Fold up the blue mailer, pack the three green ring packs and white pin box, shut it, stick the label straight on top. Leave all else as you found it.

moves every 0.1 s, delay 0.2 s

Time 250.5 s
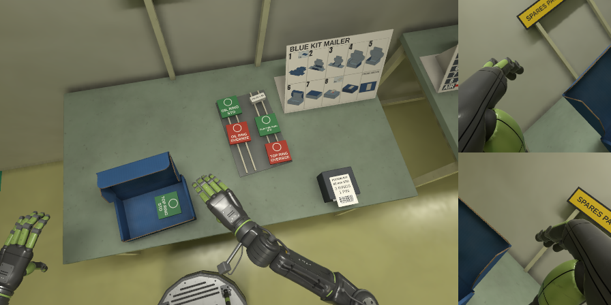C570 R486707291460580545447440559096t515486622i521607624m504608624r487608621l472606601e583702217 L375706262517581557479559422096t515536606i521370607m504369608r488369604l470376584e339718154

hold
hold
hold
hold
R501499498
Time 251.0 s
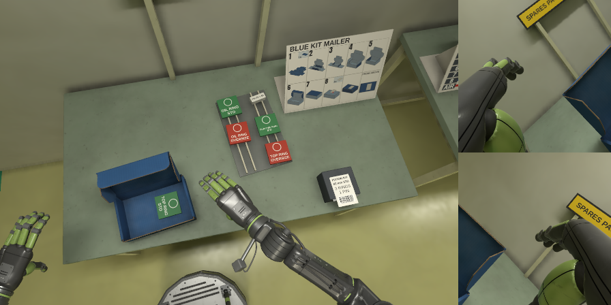C570 R490704291457579543445439556096t515486622i521607624m504608624r487608621l472606601e586694214 L375706262517581557480559422096t515536606i521370607m504369608r488369604l470376584e339718154

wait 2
R500499499
hold
L500497499
L500479499
L500461498
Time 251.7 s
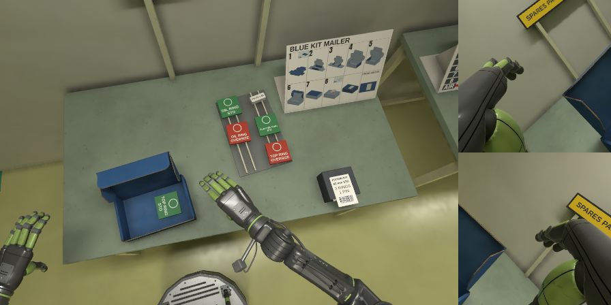C570 R490704291457579543445439556096t515486622i521607624m504608624r487608621l472606601e586693214 L375706262517581557480559422096t515536606i521370607m504369608r488369604l470376584e339718154

L500468498
hold
hold
hold
hold
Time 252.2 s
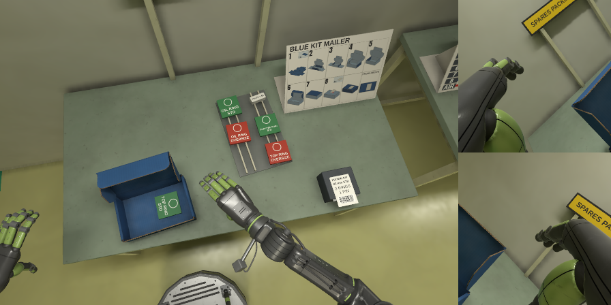C570 R490704291457579543445439557096t515486622i521607624m504608624r487608621l472606601e586693214 L375695262517581556479559422096t515536606i521370607m504369608r488369604l470376584e335712159

hold
L501498498
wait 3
B502499500
B508495499
B517489497
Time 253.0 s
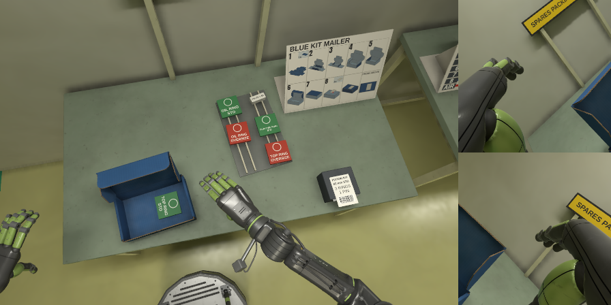C570 R490704291457579543445439556096t515486622i521607624m504608624r487608621l472606601e586693214 L375694262517581557479559422096t515536606i521370607m504369608r488369604l470376584e335712159

B527483495
B536478494
B544473493
R501501503 B550469492
B553467492
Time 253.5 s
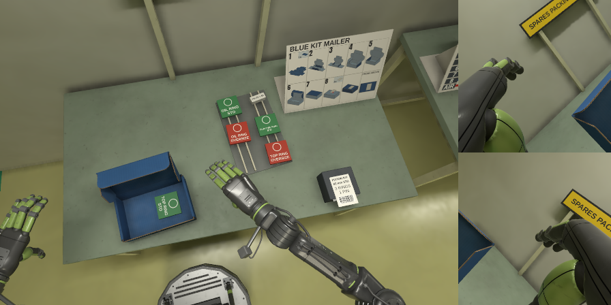C570 R496704305458579544446439557096t515486622i521607624m504608624r487608621l472606601e592693230 L381694277518581556478559422096t515536606i521370607m504369608r488369604l470376584e341712179

B555466491
B556465491
B555466491
B552468492
B547471492
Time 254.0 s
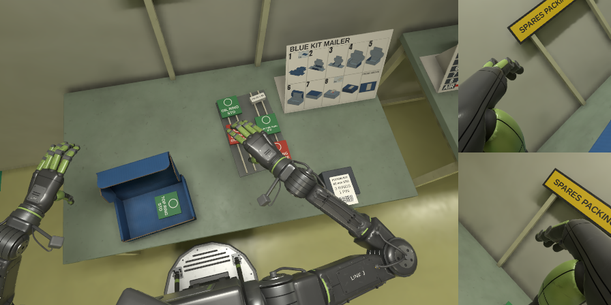C570 R511704337459579546448439559096t515486622i521607624m504608624r487608621l472606601e605693259 L395694314520581556476559423096t515536606i521370607m504369608r488369604l470376584e352712216

B542474493
B534479494
B525484496
B516490498
hold
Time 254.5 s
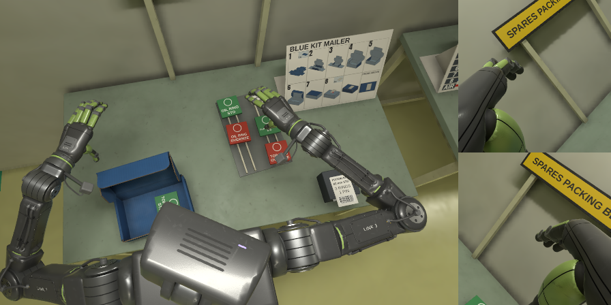C570 R524704362460579546449439561096t515486622i521607624m504608624r487608621l472606601e615693278 L408694342521581555474559423096t515536606i521370607m504369608r488369604l470376584e361712242

hold
hold
hold
R502501502500500500500
hold
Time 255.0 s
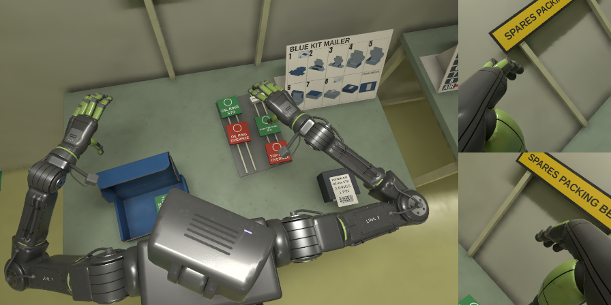C570 R525703363460579547449439560096t515486622i521607624m504608624r487608621l472606601e615693280 L409694343521581555474559424096t515536606i521370607m504369608r488369604l470376584e361712244

hold
hold
hold
R502500501500493495500t500499499i500501499m500501499r500502500l500501499
R506502506500488490500
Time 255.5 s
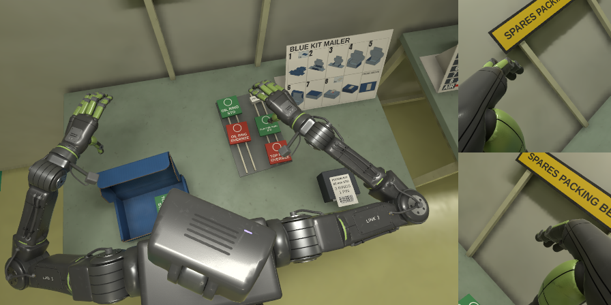C570 R526704364460579547449439560096t515486622i521607624m504608624r487608621l472606601e616693280 L409694344521581555474559424096t515536606i521370607m504369608r488369604l470376584e361712244

R510502511501487488500m500501500r500501500
R510504511500483486500
R510504511500478484500
R509504510501475483500
R508504510501475482500
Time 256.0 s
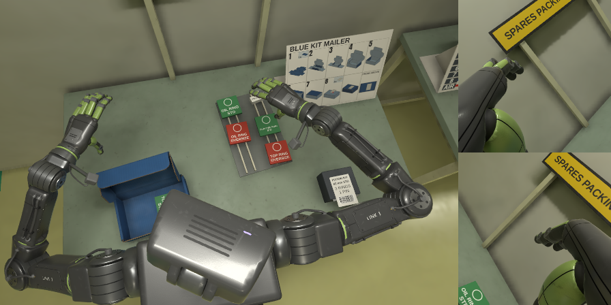C570 R530706368467587537424452544096t515485621i521604625m504609624r487610621l472607600e613693288 L409694344521581555474559424096t515536606i521370607m504369608r488369604l470376584e361712244

R508506510500476482500
R509508510500476481500
R510516511500476481500
R510524512501477482500
R509534510501482486500
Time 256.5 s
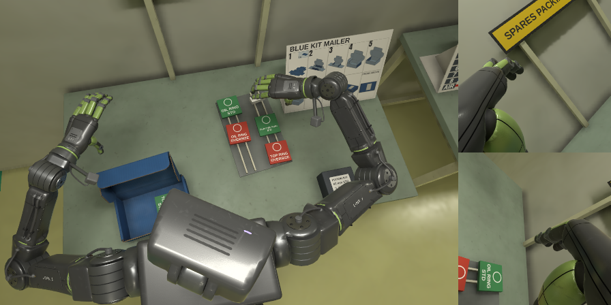C570 R535710374482595526402481502096t515485621i521604625m504609624r487610621l472607600e600700308 L409694344521581555474559424096t515536606i521370607m504369608r488369604l470376584e361712244

R507542508500488490500
R506548506500493494500
R504549505
R503549504
R502549503
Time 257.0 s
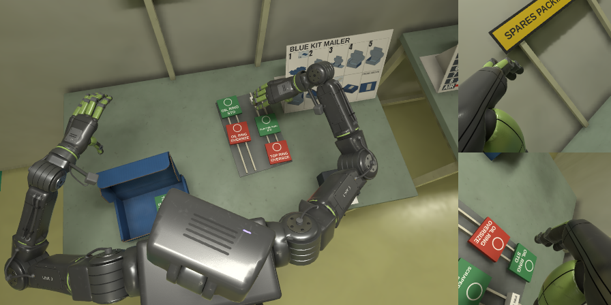C570 R539732380494597523403499477096t515485621i521604625m504609624r487610621l472607600e593706312 L409694344521581555474559424096t515536606i521370607m504369608r488369604l470376584e361712244

R502549503500500499500
R502547503
R502530502
R501510500
hold
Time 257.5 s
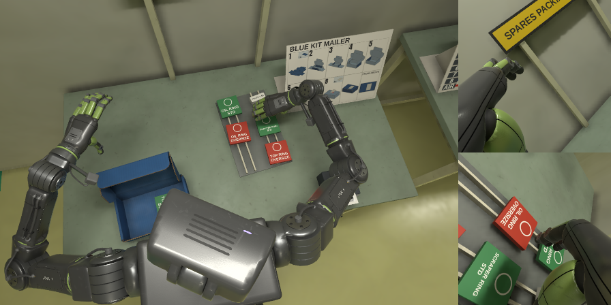C570 R541758382494597523403500477096t515485621i521604625m504609624r487610621l472607600e589714310 L409694344521581555474559424096t515536606i521370607m504369608r488369604l470376584e361712244

hold
hold
hold
R500498500
hold
R500498500
